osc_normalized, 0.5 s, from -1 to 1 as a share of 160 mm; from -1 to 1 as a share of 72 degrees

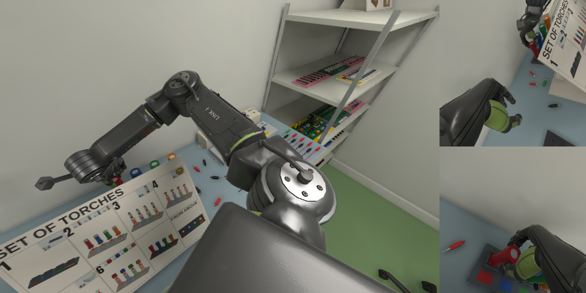R 554 -157 125, -1 -1 -100, 86 -52 0, 30, tips 14 24 124, 24 69 125, 6 69 125, -10 40 59, -21 39 54. L 557 195 231, 0 0 -100, -50 87 0, 13, tips 15 -27 124, 15 -66 125, 7 -44 74, -10 -40 66, -21 -39 60. Base. Head -59 44. Camera 67 -70 619, 37 -62 -70, -86 -51 0

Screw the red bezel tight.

[0.003, 0.019, -0.007, -0.005, -0.007, -0.746, 0.66, -0.001, -0.031, 0.008, 0.000, 0.013, 0.001, 0.001, 0.015, 0.002, 0.004, 0.016, -0.007, -0.004, 0.007, -0.007, 0.000, 0.006, -0.001, 0.000, 0.000, 0.000, 0.74, 0.000, 0.000, 0.000, 0.000, 0.000, 0.000, 0.000, 0.000, 0.000, 0.000, 0.000, 0.000, 0.000, 0.000, 0.000, 0.000, 0.000, 0.000, 0.000, 0.000]
